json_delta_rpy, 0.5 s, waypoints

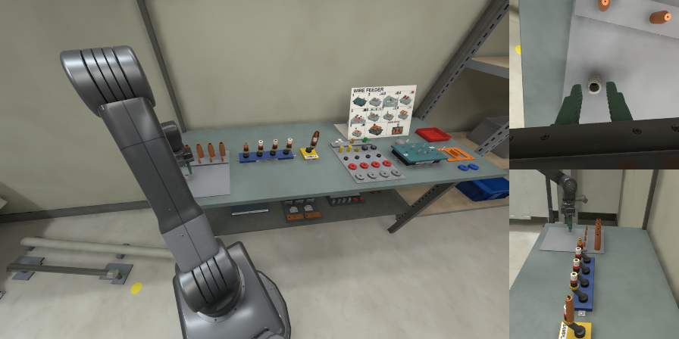R 556 -31 39, 0 0 -100, -10 -100 0, 31. Base. Camera -98 -40 620, 62 -35 -70, -49 -87 0

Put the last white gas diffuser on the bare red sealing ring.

{"arm": {"position": {"x": 0.3, "y": -0.1, "z": -19.4}}, "base": {"forward": 0.0, "left": 0.1, "turn_left": 0.0}}
